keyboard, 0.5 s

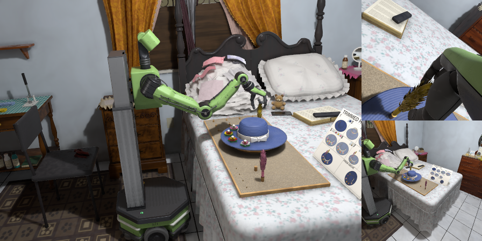R 429 654 1835, 4 100 1, 100 -4 7, 30, tips 15 16 124, 15 79 125, 7 44 74, -10 40 66. Base. Camera 872, -3 36 93, 100 7 0

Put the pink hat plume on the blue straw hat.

> r25 z3
